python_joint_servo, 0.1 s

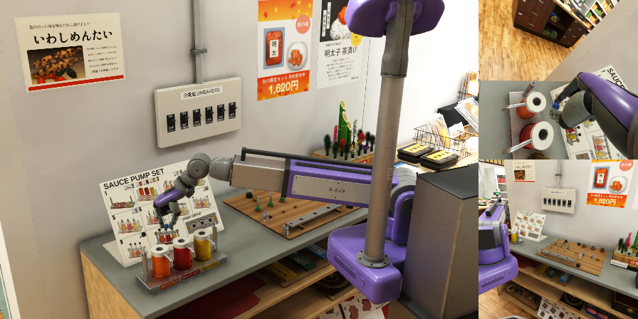R joints -61 96 136 1 -59 -1, 385 643 190, 0 0 -100, 47 88 -1, 0, tips 15 36 121, 16 62 122, 7 33 70, -8 29 64, -17 31 56. Torso joints 630. Base. Camera -939 933 925, 86 -35 -36, -38 -92 0
arm.servo_j([-1.065, 1.671, 0.136, 0.015, -1.029, -0.022])
arm.gripper.move(0.000)
arm.move_thumb(0.015, 0.036, 0.121)
arm.move_index(0.016, 0.062, 0.122)
arm.move_middle(0.007, 0.033, 0.070)
arm.move_ring(-0.008, 0.029, 0.064)
arm.move_little(-0.017, 0.031, 0.056)
torso.move(0.630)
base.move(0.000, 0.000, 0.000)

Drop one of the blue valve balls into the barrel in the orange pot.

arm.servo_j([-1.094, 1.643, 0.146, 0.021, -0.993, -0.030])
arm.move_thumb(0.017, 0.049, 0.116)
arm.move_index(0.018, 0.048, 0.118)
arm.move_ring(-0.008, 0.029, 0.063)
arm.move_little(-0.017, 0.031, 0.057)
